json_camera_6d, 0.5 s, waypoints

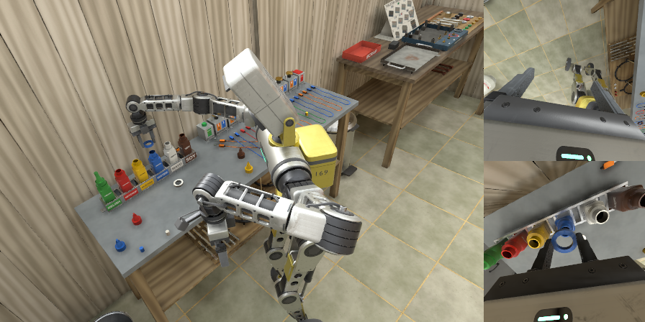R -436 -86 1512, 10 75 66, 83 -43 36, 44. L -55 222 878, 9 75 65, -18 -63 75, 110. Base. Camera 1095, -9 -75 -65
{"right": {"position": [-0.436, -0.086, 1.512], "rotation": [-0.551, -0.510, 0.661, 0.829, -0.426, 0.363], "gripper": 0.044}, "left": {"position": [-0.055, 0.222, 0.878], "rotation": [-0.980, 0.185, -0.072, -0.175, -0.634, 0.754], "gripper": 0.110}, "base": [0.000, 0.000, 0.000]}

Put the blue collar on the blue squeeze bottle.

{"right": {"position": [-0.435, -0.088, 1.512], "rotation": [-0.550, -0.510, 0.661, 0.830, -0.422, 0.365], "gripper": 0.038}, "left": {"position": [-0.053, 0.221, 0.878], "rotation": [-0.980, 0.183, -0.074, -0.175, -0.633, 0.754], "gripper": 0.110}, "base": [-0.002, 0.000, -0.002]}
